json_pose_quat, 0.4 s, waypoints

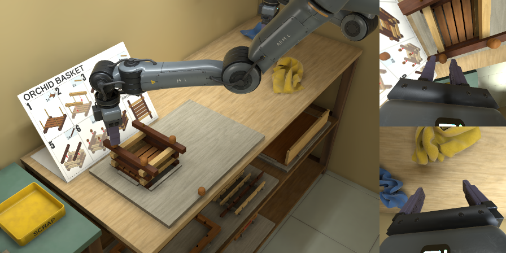R 335 -375 174, 0 0 -100, 0 100 0, 94. L 580 410 145, 0 0 -100, -71 70 0, 36. Base. Camera -20 1189 958, 32 -71 -63, -91 -41 0
{"right": {"position": [0.335, -0.375, 0.174], "rotation": [0.000, 0.000, -1.000, 0.000], "gripper": 0.094}, "left": {"position": [0.580, 0.410, 0.145], "rotation": [0.001, -0.386, 0.922, 0.000], "gripper": 0.036}, "base": [0.000, 0.000, 0.000]}

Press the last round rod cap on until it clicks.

{"left": {"position": [0.519, 0.409, 0.171], "rotation": [0.000, -0.386, 0.923, 0.000], "gripper": 0.039}}
